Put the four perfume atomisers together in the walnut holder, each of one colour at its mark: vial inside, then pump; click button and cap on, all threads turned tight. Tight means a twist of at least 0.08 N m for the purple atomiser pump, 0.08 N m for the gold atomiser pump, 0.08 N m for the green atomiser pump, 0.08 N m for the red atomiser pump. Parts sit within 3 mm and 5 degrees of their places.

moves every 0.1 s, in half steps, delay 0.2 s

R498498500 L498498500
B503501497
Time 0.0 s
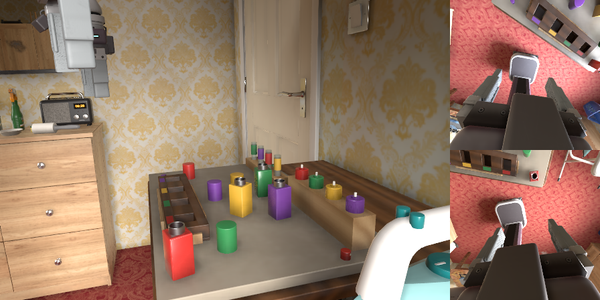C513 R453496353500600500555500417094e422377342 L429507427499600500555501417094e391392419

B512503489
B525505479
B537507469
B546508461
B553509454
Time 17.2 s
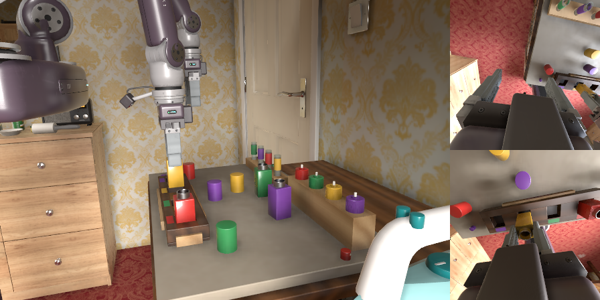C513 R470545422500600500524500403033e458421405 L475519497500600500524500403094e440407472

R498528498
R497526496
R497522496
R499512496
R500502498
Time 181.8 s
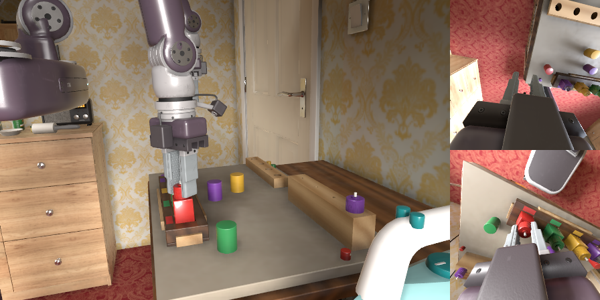C513 R478549384500600499425501566027e461425375 L475519497500600500524500403027e439407472

hold
R493500497499500504515
hold
hold
R500498498
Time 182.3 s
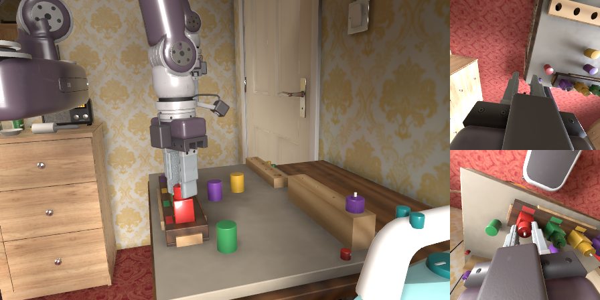C513 R478549384499600498430500571042e462425375 L475519497500600500524500403027e439407472

R500492498
R500466498
R502440498
R511438496
R525450493500492500500
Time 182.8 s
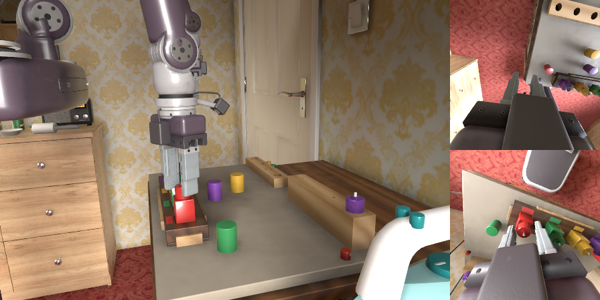C513 R478544384498600499430500571042e459420373 L475519497500600500524500403027e439407472

R541470489500460500500
R553488489500428500500e516506490
R568498486498410500500
R582500483498404498500
R588500481500404498500
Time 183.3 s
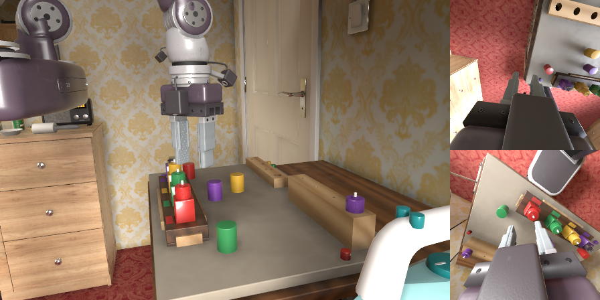C513 R486536382499600499413499549042e459416370 L475519497500600500524500403027e439408471

R588502481500404500500
R590502481500402500500
R590502481500402498500
R590500481500402498500
R588500483500404498500
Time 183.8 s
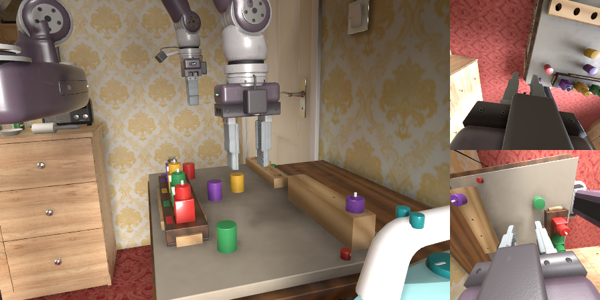C513 R510536378499600498407499462042e472422367 L475519497500600500524500403027e438408471

R588502483500404498500
R588502483500404498500
R585500484502410498500
R574502484502420498500
R557502488500436498500
